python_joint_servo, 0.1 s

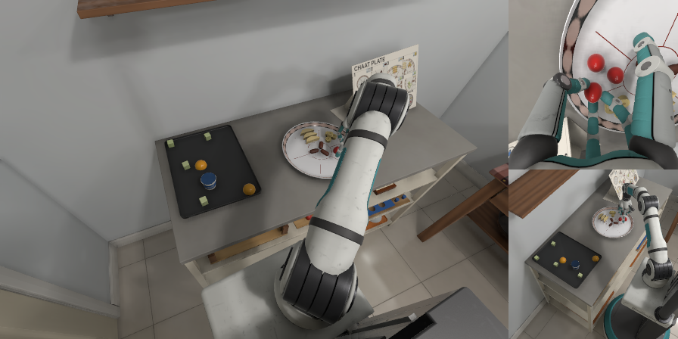R joints 51 58 64 0 59 -58, 494 -529 892, 0 1 -100, 99 12 0, 24, tips 0 -22 146, 89 -29 145, 12 15 146, -11 15 146, -95 -31 143. Torso joints 700. Base. Camera 10 151 1640, 55 -26 -79, -43 -90 0
arm.servo_j([0.885, 1.007, 1.112, 0.006, 1.029, -1.012])
arm.gripper.move(0.024)
arm.move_thumb(0.000, -0.022, 0.146)
arm.move_index(0.089, -0.029, 0.145)
arm.move_middle(0.012, 0.015, 0.146)
arm.move_ring(-0.011, 0.015, 0.146)
arm.move_little(-0.095, -0.031, 0.143)
torso.move(0.700)
base.move(0.000, 0.000, 0.000)

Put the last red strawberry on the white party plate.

arm.servo_j([0.884, 1.042, 1.110, 0.003, 0.990, -1.008])
arm.gripper.move(0.009)
arm.move_thumb(0.000, -0.011, 0.141)
arm.move_middle(0.007, 0.005, 0.141)
arm.move_ring(-0.008, 0.009, 0.143)
arm.move_little(-0.094, -0.031, 0.143)
